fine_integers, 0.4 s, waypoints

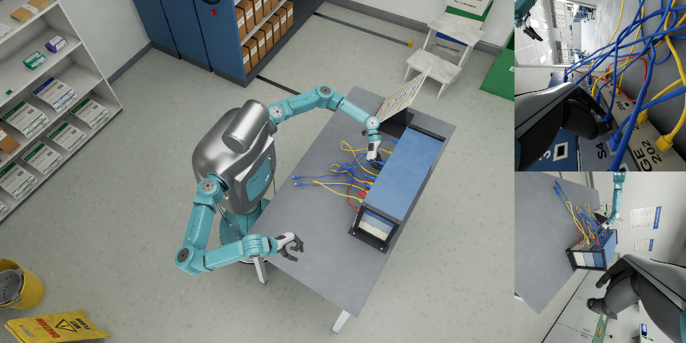R 514 -270 1190, 65 0 -76, 1 100 1, 14, tips 15 26 124, 15 68 126, 6 44 74. L 583 413 938, 68 -3 -73, 0 100 -4, 2, tips 17 -35 124, 18 -59 126, 7 -45 63. Base. Camera 734 -658 2526, -36 39 -85, 82 57 -9
51409,-27015,119003,130,24306,77,1426,1534,2639,12433,1543,6761,12573,646,4368,7419,58297,41266,93797,-190,23869,-494,194,1722,-3521,12425,1828,-5885,12568,681,-4546,6274,0,0,0

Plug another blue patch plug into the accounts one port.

51475,-27007,118974,129,24313,76,1421,1563,2664,12429,1549,6739,12534,643,4376,7437,58486,41287,93696,-187,23874,-492,0,1817,-6364,11207,2127,-3098,11177,671,-4551,6227,14,-1,-3
